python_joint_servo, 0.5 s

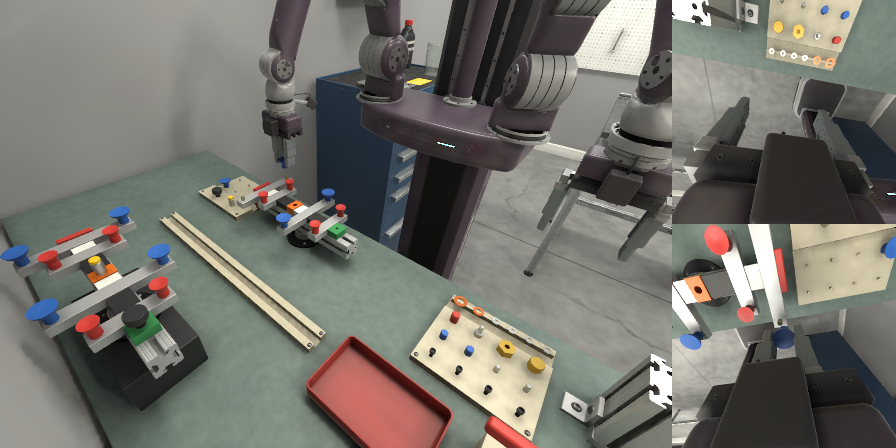R joints 15 12 36 110 -1 22 -15, 358 -269 140, 0 -1 -100, 1 -100 1, 29. L joints 35 5 27 112 -1 36 -34, 320 371 219, 0 1 -100, 0 -100 -1, 94. Torso joints 741. Base. Camera 837 317 501, -61 -51 -61, -66 75 3
right.servo_j([0.262, 0.206, 0.624, 1.922, -0.013, 0.387, -0.260])
right.gripper.move(0.029)
left.servo_j([0.606, 0.082, 0.469, 1.952, -0.009, 0.632, -0.600])
left.gripper.move(0.094)
torso.move(0.741)
base.move(0.000, 0.000, 0.000)

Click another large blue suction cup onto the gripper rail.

right.servo_j([0.244, 0.208, 0.629, 1.926, 0.003, 0.379, -0.256])
right.gripper.move(0.000)
left.servo_j([0.607, 0.082, 0.469, 1.952, -0.008, 0.632, -0.601])
